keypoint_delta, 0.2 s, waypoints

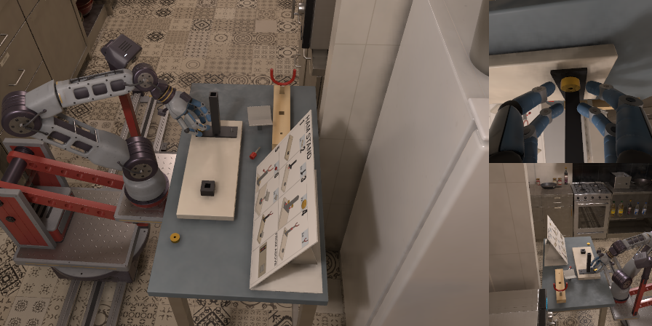R -156 1057 1067, 67 74 -9, 14 0 99, 43, tips 18 -29 147, 18 30 146, -18 18 147, -18 -19 147. Base. Camera 1121, -1 76 65, 100 2 0

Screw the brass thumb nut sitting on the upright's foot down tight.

R500500500500500496501500505t500500499i500501501m500510500r500493500 B500500500
